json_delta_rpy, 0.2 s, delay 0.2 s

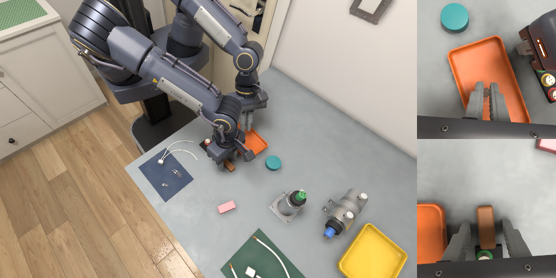R 609 -67 856, 13 1 -99, 8 -100 0, 44. L 564 45 904, 34 -16 -93, -42 -91 0, 8. Camera 800 -296 1476, -41 32 -85, 60 80 1

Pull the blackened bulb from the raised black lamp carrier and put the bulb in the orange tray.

{"right": {"position": {"x": -5.4, "y": -0.2, "z": 27.0}, "rotation": {"roll": 0.2, "pitch": -0.4, "yaw": 0.0}}, "left": {"position": {"x": 0.8, "y": -0.5, "z": -16.1}, "grip": 0.05}}
